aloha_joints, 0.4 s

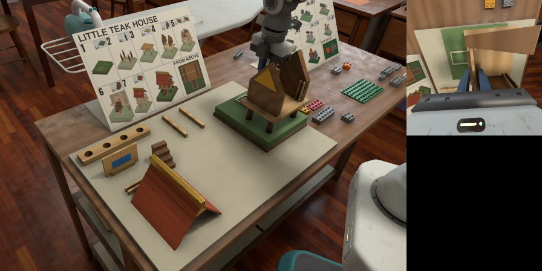R joints 27 18 111 0 51 -92, 482 -214 176, 0 0 -100, -91 42 0, 20. Torso joints 464. Base. Camera 346 620 651, 27 -71 -66, -92 -40 5
[0.473, 0.315, 1.935, 0.005, 0.888, -1.614, 0.18, 0.464, 0.000, 0.000, 0.000]

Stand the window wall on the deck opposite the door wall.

[0.429, 0.305, 1.815, 0.004, 1.017, -1.569, 0.18, 0.464, 0.000, 0.000, 0.000]
